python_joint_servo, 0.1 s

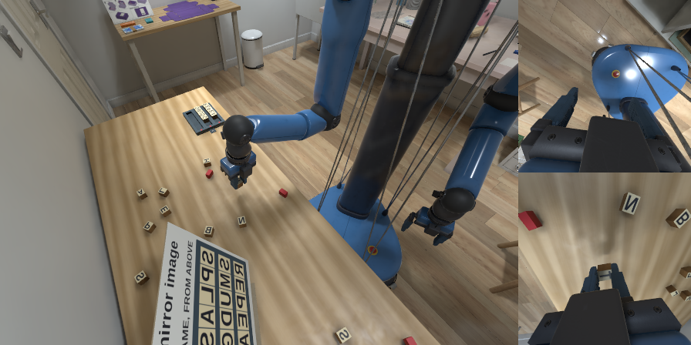R joints 29 -6 121 -7 -110 -99, 347 -389 852, 1 -13 -99, 92 -38 6, 25. L joints -5 -40 100 0 -60 0, 134 211 624, 0 0 -100, -8 -100 0, 94. Torso joints 676. Base. Camera 703 -89 1448, -54 -33 -77, -46 88 -6
right.servo_j([0.500, -0.111, 2.110, -0.121, -1.923, -1.720])
right.gripper.move(0.025)
left.servo_j([-0.088, -0.694, 1.746, -0.001, -1.055, 0.006])
left.gripper.move(0.094)
torso.move(0.676)
base.move(0.000, 0.000, 0.000)

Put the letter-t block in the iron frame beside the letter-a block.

right.servo_j([0.506, -0.111, 2.114, -0.121, -1.927, -1.727])
right.gripper.move(0.015)
left.servo_j([-0.083, -0.693, 1.746, 0.000, -1.056, 0.001])
